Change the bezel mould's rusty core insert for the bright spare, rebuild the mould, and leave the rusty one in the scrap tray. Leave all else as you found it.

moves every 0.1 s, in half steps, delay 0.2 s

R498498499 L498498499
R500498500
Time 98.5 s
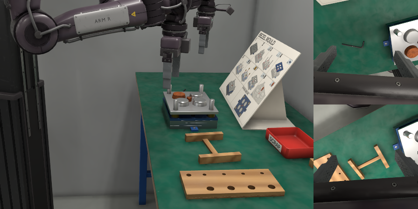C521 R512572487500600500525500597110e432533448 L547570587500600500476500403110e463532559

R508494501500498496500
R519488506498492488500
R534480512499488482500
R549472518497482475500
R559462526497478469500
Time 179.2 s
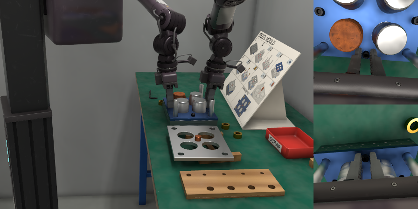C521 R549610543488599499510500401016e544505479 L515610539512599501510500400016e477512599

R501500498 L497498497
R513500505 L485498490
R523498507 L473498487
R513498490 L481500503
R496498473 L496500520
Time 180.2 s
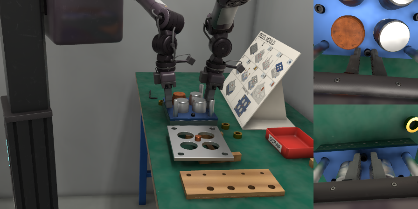C521 R547610542489599501510502401018e545505477 L516610540512599499509498400019e476512600

R516500524 L489498496
R525498519 L487500495
R525498512
R519498497 L500500500
R504498480
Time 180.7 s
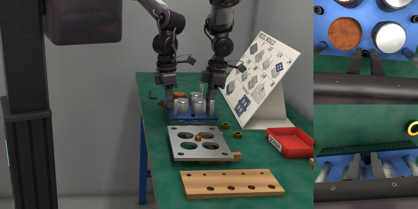C521 R551611544488599497510499401017e542506482 L515610539512599501510500400016e477513599

R484498470
R471496475
R462496483
R466496488
R491498496
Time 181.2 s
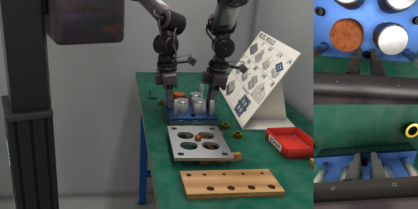C521 R548611542489599500510501401018e546505477 L516611539512599500510499400017e477513600

R510500502
R512500503
hold
hold
hold
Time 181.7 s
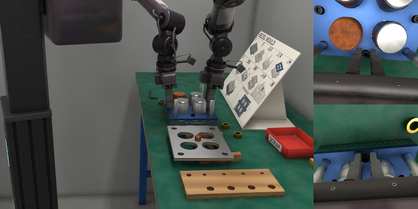C521 R549610543488599499510500401016e544505479 L515610539512599501510500400016e477513599

hold
hold
hold
R499498497 L498500499
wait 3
R507498503
R515500506
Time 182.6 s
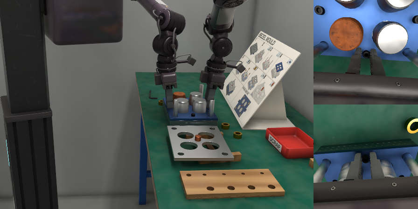C521 R549610543488599499510500401016e544505479 L515611539512599501510500400016e477513600

R508500490
R501498477
R491498475
R486498477
R483498483
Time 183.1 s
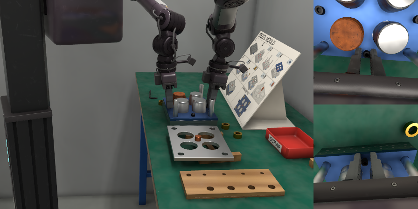C521 R550610542488599500510501401018e545505477 L515611539512599500510499400017e477513600

R487500490
R493502497
R498502499
R502500501
hold
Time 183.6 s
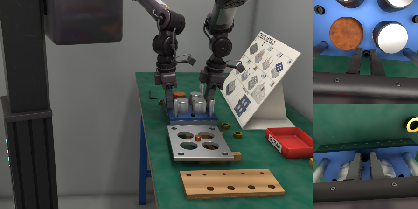C521 R548610542488599499510500401016e544505478 L515611539512599501510500400016e477513599

hold
hold
hold
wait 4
R501496496500536500500 L496496499500546500500e498482506
R504494495500572500500 L492494499500594500500
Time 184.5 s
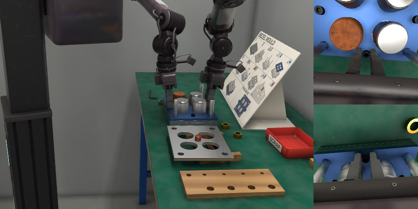C521 R549610543488599499510500401016e544506479 L515611539512599501510500400016e477513600

R502496494500586500500e515518469 L496494500500612500500e493466512
R498498495500580500500 L497498501500604500500
R499498497500548500500 L500498500501564498500
R499498497500516500484 L498498499501524498484
L498498499500504500500
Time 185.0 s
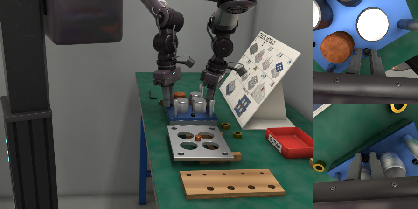C521 R550610542489599506450500413016e547510471 L515610540509599492435500424016e475506602

hold
hold
hold
hold
R499498497500494500500 L499500497500494500500
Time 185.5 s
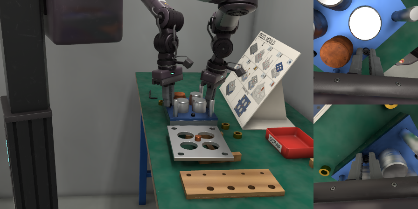C521 R549610542490599506448500415012e547510471 L515610540509599491432500427012e475506602

R499500497500460500500 L499500497500460500500
R498500499500422500500 L499500497500422500500e501518496
R498498499500406500500 L499498497500406500500
R498496499500404500500 L500498496500404500500
R498494499500404500500 L500494496500404500500e513524484
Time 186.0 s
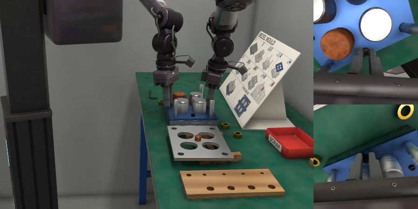C521 R550610543488599501494500400012e545506477 L514610539512599496473500404012e475509601

R498492499500410500500 L500492496500410500500
R498490499500444500500 L499492497500444500500
L499492497501480498500
hold
L499500497
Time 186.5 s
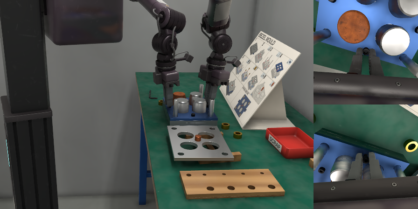C521 R549608543490599493553499415012e541501485 L514609539512599504534500406012e478514599

R499500497
hold
R497500497 L499500497
R497502497 L499504497
R499504497502500501510 L499504497500500500510
R499502497502500501508 L498502499500500500508
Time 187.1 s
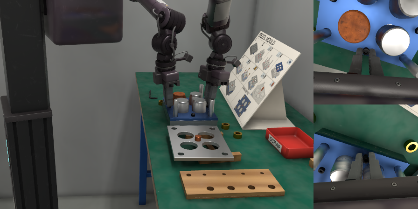C521 R549609543490599493552499415012e541502485 L514609539512599504534500406012e478514598

hold
hold
hold
hold
R499490497 L499492497
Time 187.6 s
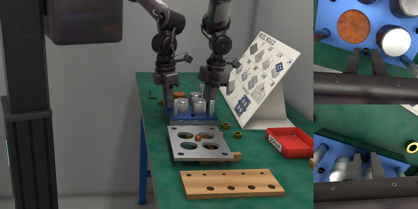C521 R549610543489599494552500415020e541502484 L514610539512599504534500406020e478514598

R499476497 L499478497
R499452497 L499456497e506470500
R500426496e505450493 L499432497e504460506
R499416493499508497503 L500420500502506501503e503446508
R495424485499520497500 L499422508501516503500e501424509
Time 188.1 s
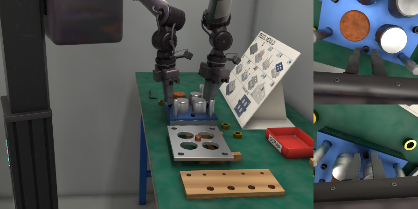C521 R549602543489599494552500415020e542495482 L514603539512599504534500406020e478509599

R494448476497538497500 L502440516503532503500e498420506
R494474467496558494500 L505468526504550506500e488444508
R490492460496574494500 L509488536504564506500e480468513
R488500454496582494500 L509498542504574506500e477482514
R487498456497586492500 L513498542504580506500
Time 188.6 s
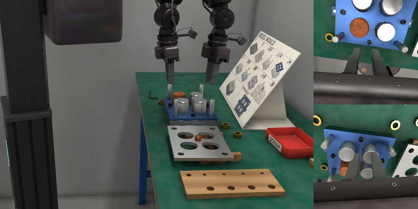C521 R548588538492600495519497402023e548490471 L515588544510599503504503400023e475493602

R481500460497586492500e513500462 L517500537504584506500
R476498462497588492500e507490471 L521500534504584506500
R472498467498588495500e506492474 L525498529504582506500e507482494
R469500470498588495500e507504477 L530498527502582505500e513480488
R465500473498586495500e505504483 L534498522502582505500e518492488
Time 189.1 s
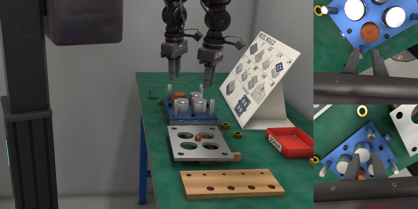C521 R544588527496600498441496419023e552490460 L520588555505600501434504425023e472488604

R466504478500580496500e502498490 L531504519502574505500
R471508482500570496500 L526514515500562504500
R476530484500554496500 L519536512499544502500
R485560490501532498500 L510564506500526500500
R491576494500516500500 L504576501
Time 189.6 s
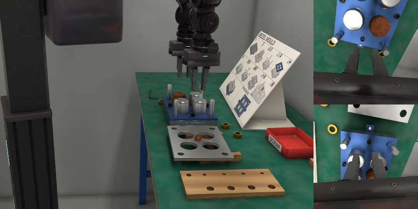C521 R535590522499600500402499479023e553492457 L529591560500600500402500482023e477488600

R496574499 L501570498e520534487
R498560499 L498554499503500499500e518526488
R497542497e497534503 L496536499
R497522497e498526499 L496522499
R499508497e499510502
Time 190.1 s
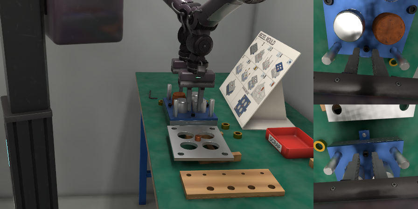C521 R534608521500600499401499490023e552504459 L530608561500600500401500490023e481497597

hold
hold
hold
R499500487500500500493 L497498512500500500492
R498502478 L498498521
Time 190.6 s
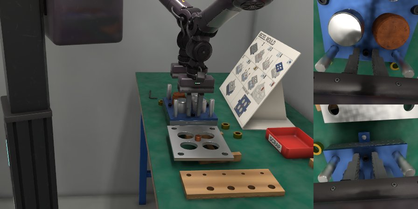C521 R534610521500600500401500490023e552505459 L530610561500600501401500490023e481498597

R489500489 L509498510
R480500507 L517498490
R481498525 L518498471
R484498539 L513498456
R496500531 L501498466498500495500
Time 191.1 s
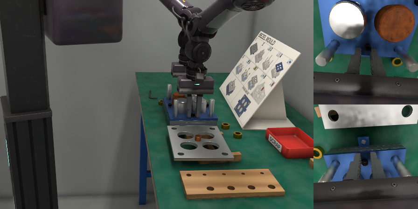C521 R534610519501600499400501491019e552505460 L530610563498600501401498490018e482498596

R512500513 L487498484
R520498489 L477498508
R516496470 L481498527e483492517
R510498459 L488500536
R500498468 L497500529
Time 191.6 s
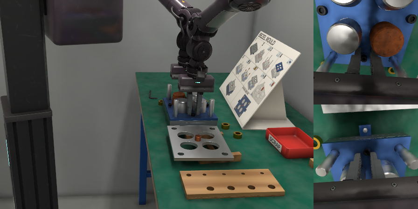C521 R535611523498600500401498490018e552505459 L530610559502600499400501491018e480498598

R487498484 L512502513
R477498504 L521500496
R480498524 L519498475
R482498540 L516498459
R494500532e492498531 L504498463
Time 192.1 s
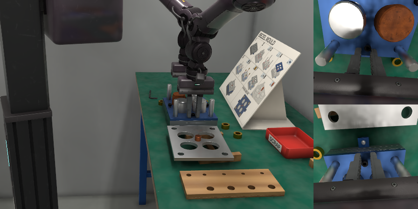C521 R534610519501600499400501491018e552505459 L530610563498600500400498490018e482498597

R509500516 L489498480
R517500494 L480498503
R517498474 L480498522e484492517
R511498461 L487498533
R504498463 L494500530
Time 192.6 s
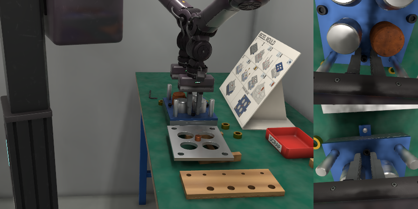C521 R535610524498600500401498490018e552505460 L530610559501600499400501491018e481498598

R489498478 L509500516
R477500497 L521500502
R477500519 L520498478
R481500537 L517498462
R492500536 L507496462
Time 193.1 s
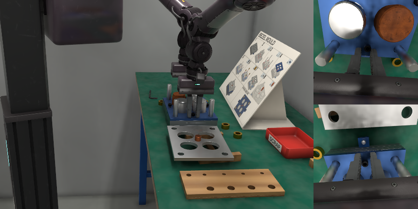C521 R534610518501600499400501491018e552505459 L530610564499600500400499490018e482498597

R505500519 L492496477
R516500498 L483496500
R519498480 L478498517
R512498464 L483500532
R507498462 L491500533
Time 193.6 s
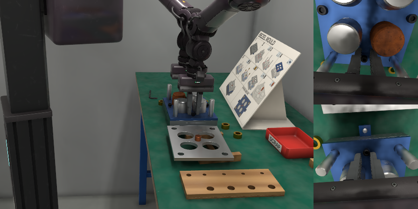C521 R535610524499600500401499490018e552506460 L530610559501600499400501490017e481498598

R493498474 L506500522e509496495
R480500492 L519500506
R476500516 L521498480
R480500535e490500541 L517498464
R491500539e491502533 L508498458
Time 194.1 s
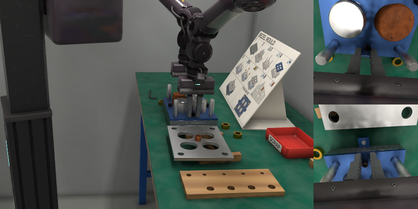C521 R534610518501600499400501491018e552505458 L531610564499600500400499490018e482498597

R504500523e494500519 L495496474
R512500503e500498500 L485498494
R519500484 L478498511
R514498465 L483498527
R509498456 L488500536
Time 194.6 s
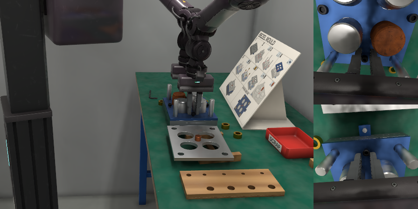C521 R535610524499600500401499490017e551505461 L530610558501600500400501490017e481498598

R496498468 L502502527
R481500488 L516502509
R477500514 L522498483
R481500531 L518498466
R488500540 L510498459
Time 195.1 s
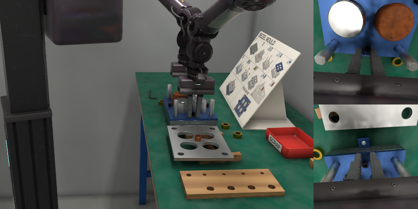C521 R534610518500600499400500490017e552505458 L530610564499600500400499490017e481498598

R498500525 L500496472e509498493
R502500501 L498496495
R504500480 L496496516
R501498481 L496498516
R499498493
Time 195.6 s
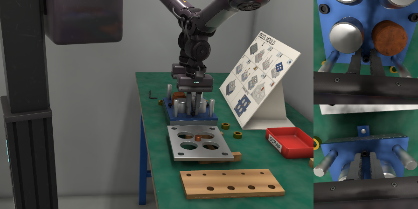C521 R534610523500600499401500490016e552505460 L530610559500600500400500490015e482498597

hold
hold
hold
R499498491 L496498509
R497498486 L497498518
R488498491 L508498512
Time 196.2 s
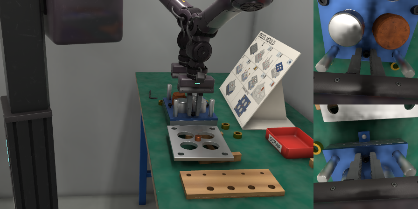C521 R534610521500600500401500490016e552505459 L530610561500600500400500490015e481498598

R481498499 L519498497
R479500509 L520498482
R481500516 L518498471
R490500515 L508496469
R500500511 L499496476
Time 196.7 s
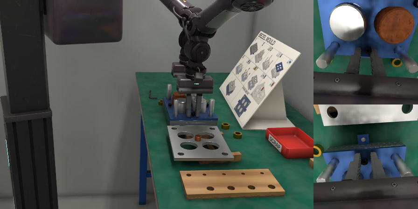C521 R533610521502600499400502491019e552506460 L531611562498600500400498491018e483498596

R503500499 L497496497
R502498490 L497496514
R500498489 L497498514
hold
hold
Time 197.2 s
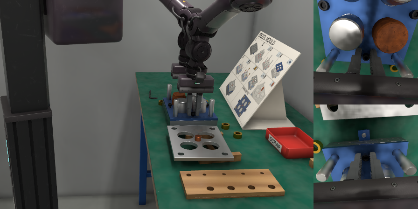C521 R534610521500600500401500490016e552506459 L530610560500600500400500490015e481498598

hold
hold
L498498506
L497498512
L508498507
L518498499
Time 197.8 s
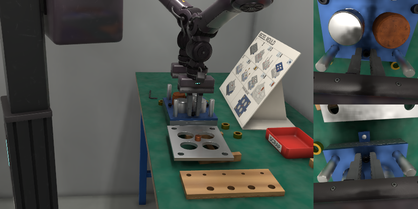C521 R534610521500600500401500490016e552506459 L530610562500600500400500490015e481498598

L520498489
L516498481
L507498477e507496492
Re500492506 L499496482
L495496496
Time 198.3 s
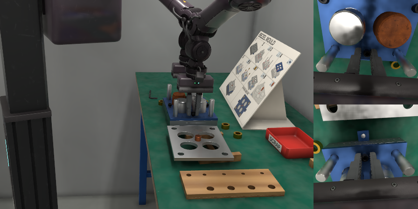C521 R534610522500600499401500490016e552506459 L530611560499600500400499490017e483498596

L496498505
L497498507
hold
hold
hold
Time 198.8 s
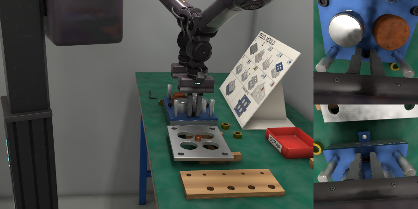C521 R534610521500600500401500490016e552504460 L530610561500600500400500490015e481498597

R499496497500536500500 L499496497500536500500
R498494499501572498500 L499494497500572500500
R498496499501584498500 L499494497501584498500
R497498497500578500500 L497498497500580500500e507492494
R499500497500550500500 L498498499500550500500
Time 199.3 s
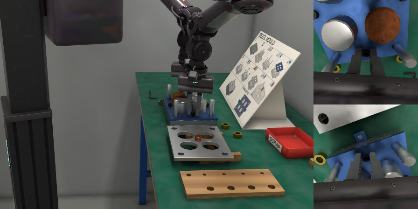C521 R534610521500600500405500532016e552508458 L530610561501600500405501532015e482495596

R498500499500518500484 L498500499500516500485
hold
R498498499 L498498499
hold
hold
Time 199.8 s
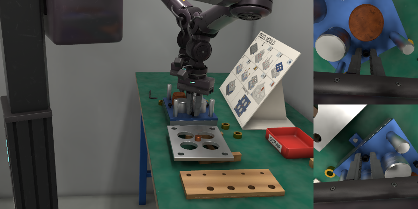C521 R534610521500600500415500552012e552510457 L530610561500600500415500552015e483494596

hold
R498498499500494500500 L498498499500494500500
R498498499500460500500 L499498497500460500500
R498498499500422500500e500474515 L499498497500422500500
R498498499500406500500 L499496497500406500500
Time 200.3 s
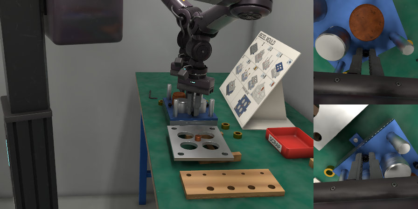C521 R534610521500600500409500541012e552509457 L530610561500600500409500541012e482496597

R498496499502404501500 L499496497500404500500
R498494499502404501500 L501492498500404500500
R498492499500410500500e498470514 L498492499500410500500e491516505
R498494499500444500500e497480512 L498494499500444500500
R499498497500480500500 L498498499500480500500
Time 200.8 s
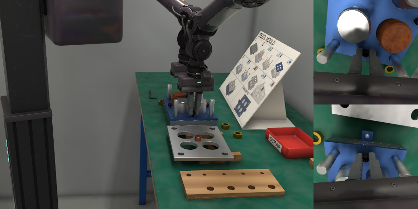C521 R534609521500600500411500455012e552501461 L530609561500600500410500455012e479502600

hold
hold
R499502497 L499502497
R498504499500500500510 L499504497500500500510
R498502499500500500508 L498502499500500500508
